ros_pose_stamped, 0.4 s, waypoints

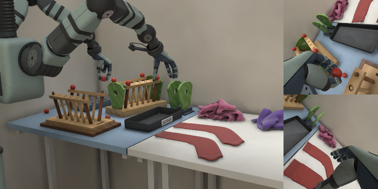R 503 -359 252, -1 0 -100, 100 0 -1, 81, tips 13 -10 103, 18 89 104, 3 90 105, -11 90 102. L 493 8 217, -24 -3 -97, -96 14 24, 16, tips 12 -24 105, 21 -54 106, 5 -52 105, -9 -36 47. Base. Camera -658 -1449 531, 67 71 -21, 72 -70 -4
right_pose: {position: {x: 0.5026, y: -0.3586, z: 0.2519}, orientation: {x: -0.707, y: -0.707, z: 0.003, w: 0.003}}
right_gripper: {position: 0.0806}
right_thumb: {thumb_x: 0.0125, thumb_y: -0.0104, thumb_z: 0.1033}
right_index: {index_x: 0.0177, index_y: 0.0890, index_z: 0.1043}
right_middle: {middle_x: 0.0033, middle_y: 0.0896, middle_z: 0.1053}
right_ring: {ring_x: -0.0105, ring_y: 0.0899, ring_z: 0.1022}
left_pose: {position: {x: 0.4935, y: 0.0079, z: 0.2166}, orientation: {x: 0.652, y: -0.748, z: -0.069, w: 0.103}}
left_gripper: {position: 0.0163}
left_thumb: {thumb_x: 0.0120, thumb_y: -0.0240, thumb_z: 0.1046}
left_index: {index_x: 0.0206, index_y: -0.0540, index_z: 0.1056}
left_middle: {middle_x: 0.0052, middle_y: -0.0519, middle_z: 0.1046}
left_ring: {ring_x: -0.0091, ring_y: -0.0361, ring_z: 0.0471}
base: {forward: 0.0000, left: 0.0000, turn_left: 0.000}

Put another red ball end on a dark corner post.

right_pose: {position: {x: 0.5028, y: -0.3581, z: 0.2522}, orientation: {x: -0.707, y: -0.707, z: 0.001, w: 0.000}}
left_pose: {position: {x: 0.4791, y: -0.0124, z: 0.1990}, orientation: {x: 0.639, y: -0.758, z: -0.069, w: 0.114}}
left_gripper: {position: 0.0011}
left_thumb: {thumb_x: 0.0139, thumb_y: -0.0323, thumb_z: 0.1025}
left_index: {index_x: 0.0193, index_y: -0.0470, index_z: 0.1037}
left_middle: {middle_x: 0.0052, middle_y: -0.0507, middle_z: 0.1042}
left_ring: {ring_x: -0.0091, ring_y: -0.0362, ring_z: 0.0470}
base: {forward: 0.0002, left: -0.0008, turn_left: 0.001}
